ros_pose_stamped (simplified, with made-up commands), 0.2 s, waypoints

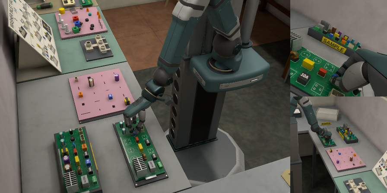R 226 -455 29, 30 -14 -95, -4 -99 13, 0, tips 19 41 123, 16 54 126, 6 45 63. Base. Camera 975 -664 909, -70 24 -67, 32 95 0
pose: {position: {x: 0.2262, y: -0.4554, z: 0.0289}, orientation: {x: 0.986, y: -0.009, z: 0.151, w: 0.067}}
gripper: {position: 0.0000}
thumb: {thumb_x: 0.0186, thumb_y: 0.0410, thumb_z: 0.1229}
index: {index_x: 0.0164, index_y: 0.0536, index_z: 0.1260}
middle: {middle_x: 0.0064, middle_y: 0.0452, middle_z: 0.0627}
base: {forward: 0.0000, left: 0.0000, turn_left: 0.000}

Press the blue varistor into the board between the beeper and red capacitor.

pose: {position: {x: 0.2268, y: -0.4566, z: 0.0318}, orientation: {x: 0.987, y: -0.010, z: 0.147, w: 0.063}}
gripper: {position: 0.0001}
thumb: {thumb_x: 0.0187, thumb_y: 0.0673, thumb_z: 0.1102}
index: {index_x: 0.0225, index_y: 0.0221, index_z: 0.1088}
middle: {middle_x: 0.0064, middle_y: 0.0442, middle_z: 0.0634}
base: {forward: 0.0000, left: 0.0000, turn_left: 0.001}
